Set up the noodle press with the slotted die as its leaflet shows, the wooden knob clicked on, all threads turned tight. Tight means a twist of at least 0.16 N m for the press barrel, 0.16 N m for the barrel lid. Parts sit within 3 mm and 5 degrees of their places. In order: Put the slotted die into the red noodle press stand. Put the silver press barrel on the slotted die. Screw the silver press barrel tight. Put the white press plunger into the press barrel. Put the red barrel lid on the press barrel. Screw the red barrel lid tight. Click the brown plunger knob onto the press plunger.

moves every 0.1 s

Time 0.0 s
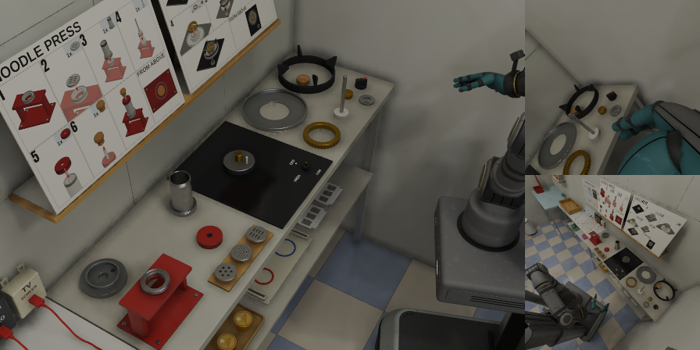C543 R625724570405530505517540590081t513490603i518589604m503590605e631687475

R499500501
R499497501
R499490501e500491500
R499481500e500482500
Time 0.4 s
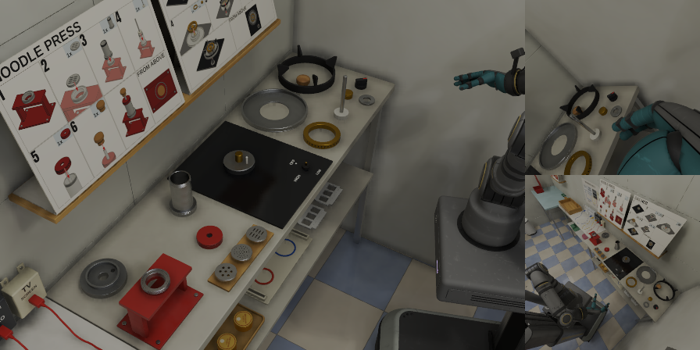C543 R625721570405530505517540590081t513490603i518589604m503590605e630686475

R499476500e500475500
R499476501e500475500
R499481501e500478501
R499489501e500486501
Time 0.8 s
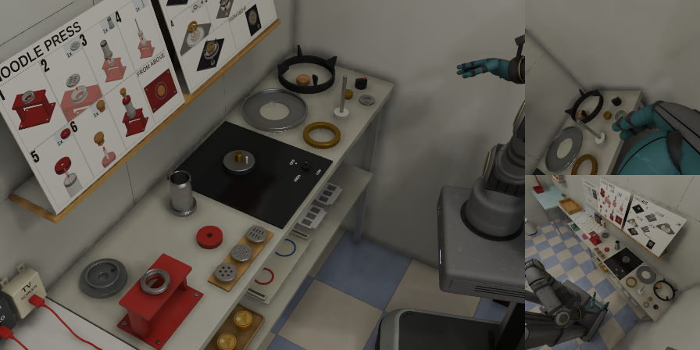C543 R625714570405530505517540590081t513490603i518589604m503590605e630677475

Re500495500
hold
hold
hold
hold
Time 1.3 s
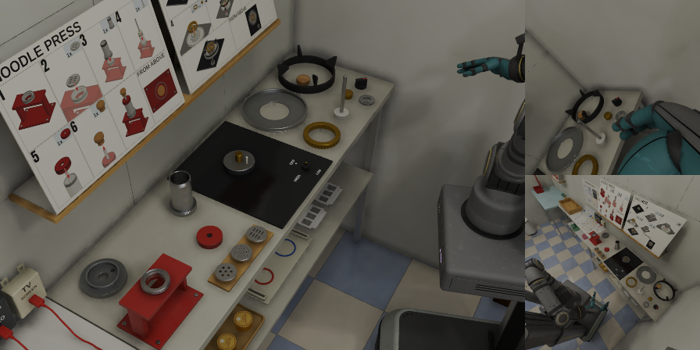C543 R625713570405530505517540590081t513490603i518589604m503590605e630676475

B501501499
B505506496
B510514492
B516522488
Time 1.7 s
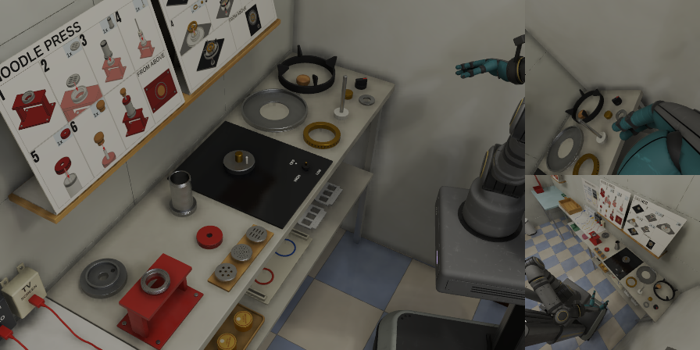C543 R623713568405530506518540590081t513490603i518589604m503590605e628676473

B522529484
B527535480
B532540477
B536545474
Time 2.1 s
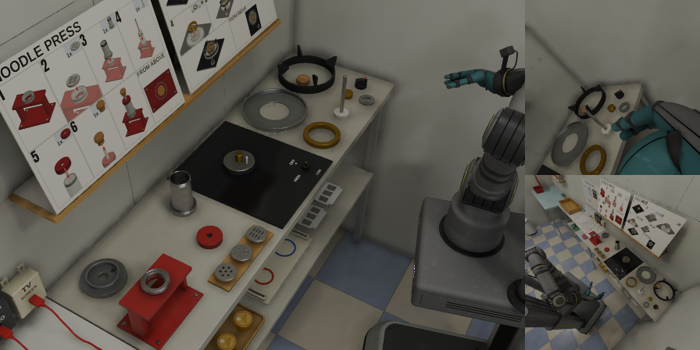C543 R612713556405529512524540588081t513490603i518589604m503590605e612676462

B539549471
B541552469
B542554469
B543555469
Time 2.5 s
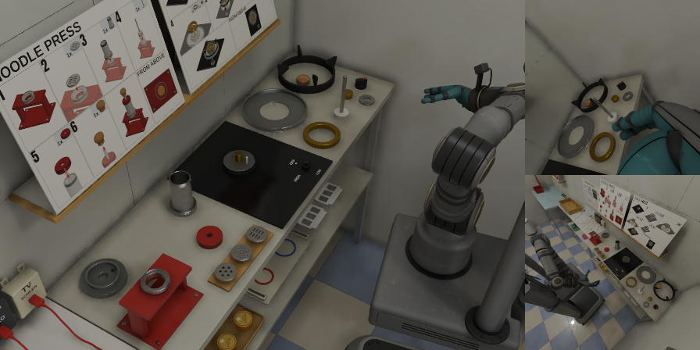C543 R597713543407530520531540586081t513490603i518589604m503590605e587676448

B543554468
B542553469
B539550471
B536546473
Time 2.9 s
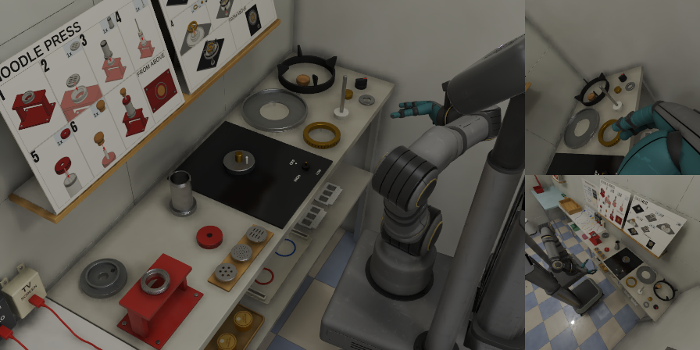C543 R577713528409530529540540583081t513490603i518589604m503590605e560676436

B533542476
B528537479
B523530482
B518523486
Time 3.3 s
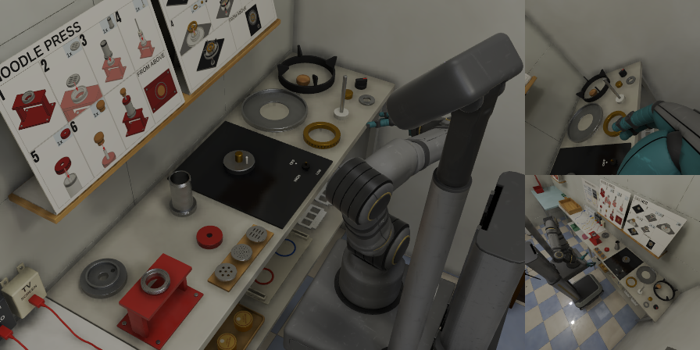C543 R564713520411530535545540580081t513490603i518589604m503590605e541676429

B512516491
B506508496
hold
hold
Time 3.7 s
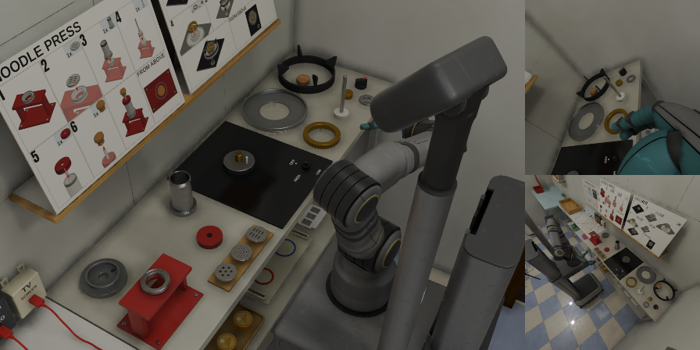C543 R562713519411530536545540579081t513490603i518589604m503590605e536676427

hold
hold
R499500501
R498503502498499500500
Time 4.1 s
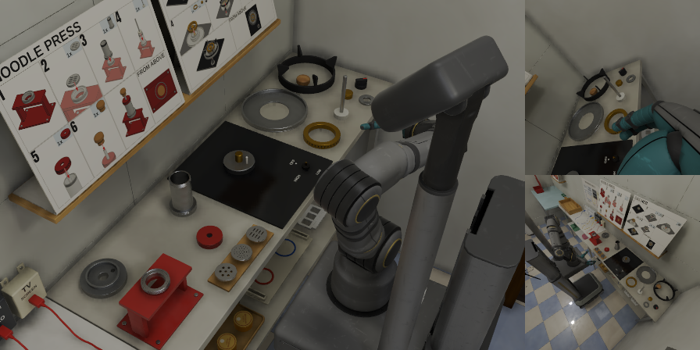C543 R562713519411530536545540579081t513490603i518589604m503590605e536676427

R494509503495497499500
R488517504491494497500e511497500
R482526504487490494500e517495500
R476534503483487491500e523493502
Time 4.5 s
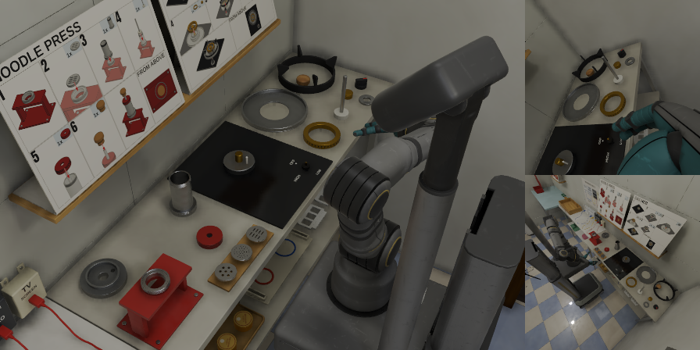C543 R557720519410538523540548578081t513490603i518589604m503590605e539675428

R472540502480484488500e525492507
R469545501479481483500e528491511
R468547499479478479500e528492516
R467547497482476475500e526492521
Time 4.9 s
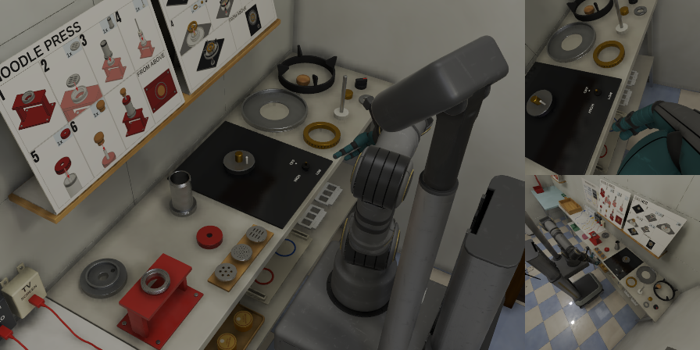C543 R546738517420559488533560572081t513490603i518589604m503590605e550671432

R467546497486473472500e522492525
R466542498492470470500e518493529
R465538501497468470500e512494531
R462533503503467472500e505496531
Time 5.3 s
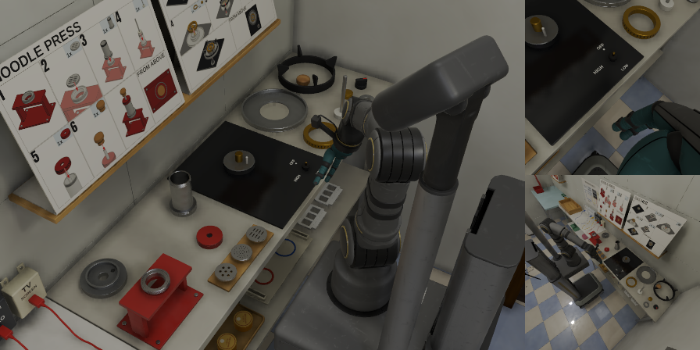C543 R536753516453578459528557577081t513490603i518589604m503590605e557669442

R458528503507466475500e498497529
R454524502510466479500e493498526
R452520500511467483500e490500523
R452516498511469488500e488501519
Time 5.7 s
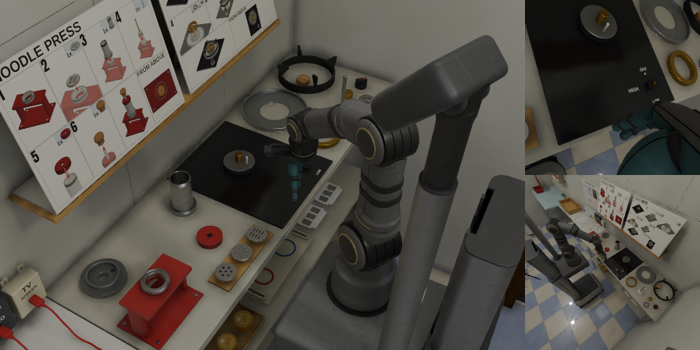C543 R519764516502591459501541591081t513490603i518589604m503590605e554668453

R455513495510472492500
R460510493509477495500
R469508493507482497500
R479505495504488498500
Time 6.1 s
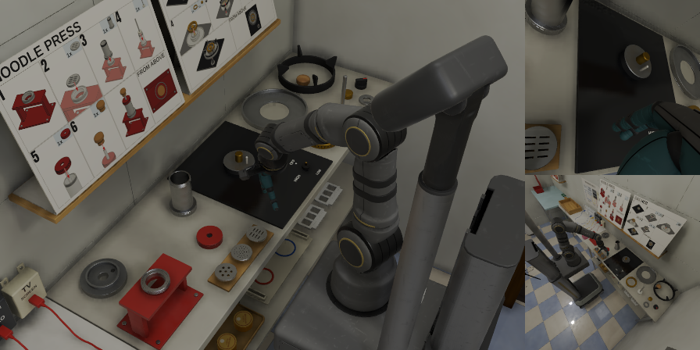C543 R506768514518594472477531592081t513490603i518589604m503590605e550668457

R489503497502494499500
hold
hold
hold
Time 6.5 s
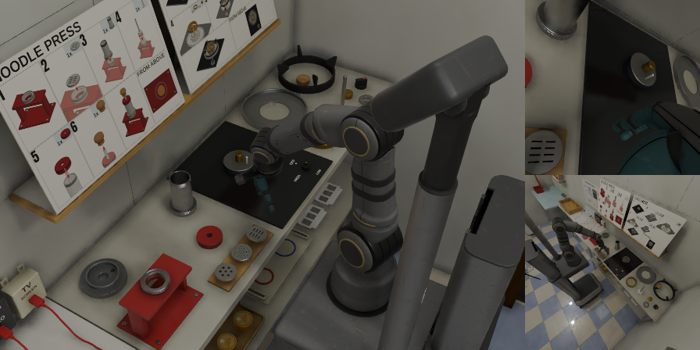C543 R504768513520595474474530592081t513490603i518589604m503590605e549669458

R492505500505501504500t500503501i500497501m500497500
R484511499511501508500t500505501i500495501m500495500
R480517497514502510500m500495500
R481520496514502510500t500505500i500495500m500495500
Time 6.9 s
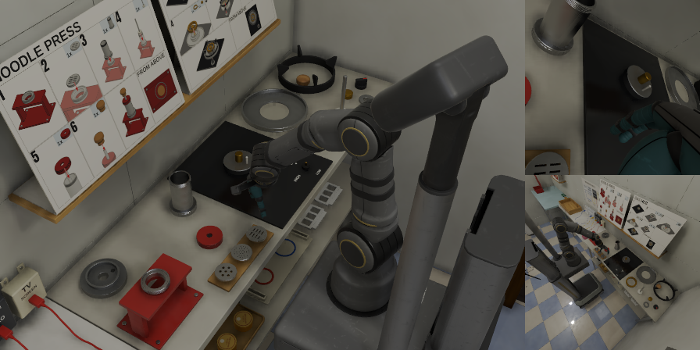C543 R498773513510599487474515595077t513494604i518584605m503585605e548669458

R486523496513502510500t500505500i500495500m500495500
R490523497512501509500t500505501i500497500m500498500
R494515498508501507500t500518501i500489501m500494500
R496506499t500504500i500498500m500499500
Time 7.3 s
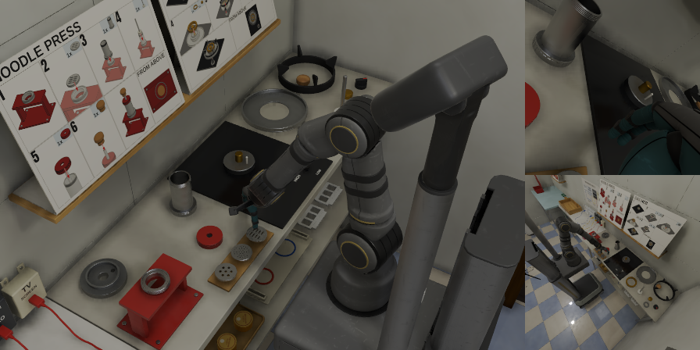C543 R495780512501600499474501597065t513502605i518578606m504581605e543670462

Rt500511500i500493500m500496500
R500500501t500492499i500505499m500501500
Rt500492499
hold
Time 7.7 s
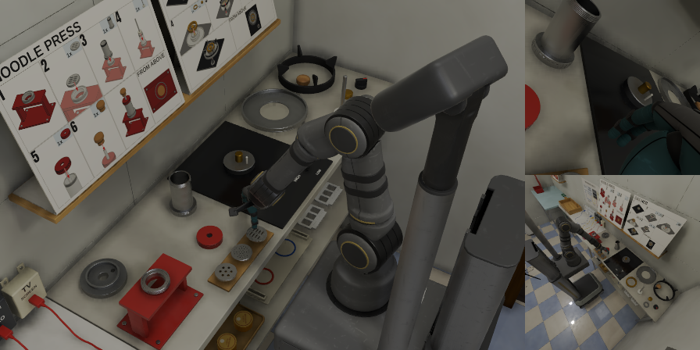C543 R494780512500600500475500597065t513502605i518578605m504579605e542670462

hold
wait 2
R499499501
hold
hold
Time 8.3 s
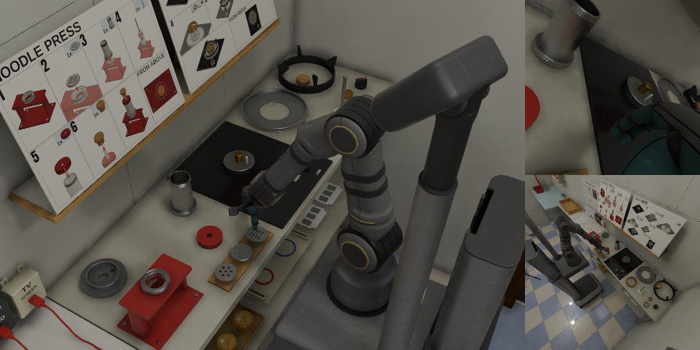C543 R494780512500600500475500597068t513499604i518579605m504580605e542670462

R500500501
hold
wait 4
R491489494500493500500
R483479487500486500500
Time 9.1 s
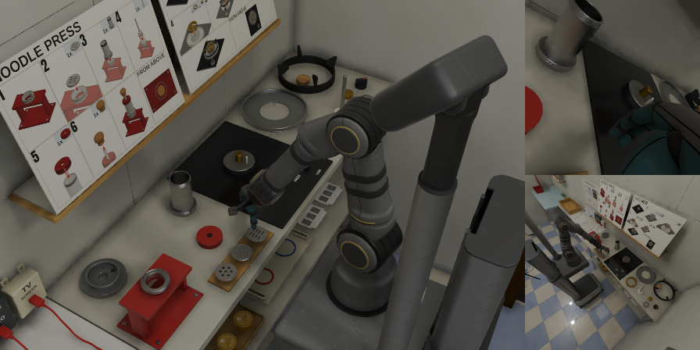C543 R493778511500600500470500595068t513499604i518579605m504580605e543670461

R477469481500481500500
R478465480500479500500
R481461481500479500500
R486459483500479500500
